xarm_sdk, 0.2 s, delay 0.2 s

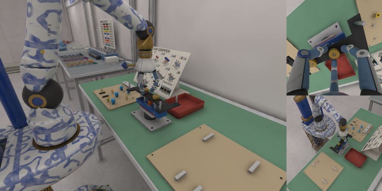R 448 -25 993, 0 0 -100, 86 51 0, 42, tips 0 -29 147, 25 14 147, -25 15 147. Base. Camera 92 -544 1269, 49 75 -44, 83 -56 -1
arm.set_servo_cartesian([448.3, -25.2, 993.3, -179.8, 0.1, 120.7])
arm.set_gripper_position(249)
arm.move_thumb(0.0, -28.5, 146.6)
arm.move_index(25.1, 14.1, 147.1)
arm.move_middle(-25.2, 14.5, 147.1)
base.move(0.0, 0.0, 0.0)

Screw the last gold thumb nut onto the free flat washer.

arm.set_servo_cartesian([447.7, -25.8, 993.1, -179.7, -0.1, 172.5])
arm.set_gripper_position(215)
arm.move_thumb(0.0, -25.6, 146.6)
arm.move_index(21.1, 12.1, 146.1)
arm.move_middle(-21.2, 12.5, 146.1)
base.move(0.1, 0.0, 0.0)
